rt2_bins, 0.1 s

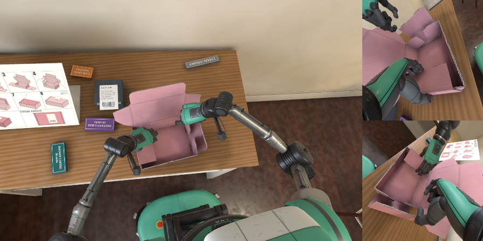R 475 -35 164, 14 -18 -97, 9 98 -17, 23, tips 16 20 106, 16 73 108, 6 43 75, -10 40 66, -22 39 59. L 441 161 66, 6 5 -100, -35 94 2, 75, tips 15 -4 124, 22 -90 125, 4 -99 125, -12 -93 121, -28 -91 109. Base. Camera 203 191 1105, 28 -19 -94, -23 -97 13

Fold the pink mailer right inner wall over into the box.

0 129 129 128 126 128 128 205 128 128 128 128 127 128 128 128 128 128 128 128 128 128 128 128 128 128 128 128 128 61 128 128 128 128 128 128 128 128 128 128 128 128 128 128 128 128 128 128
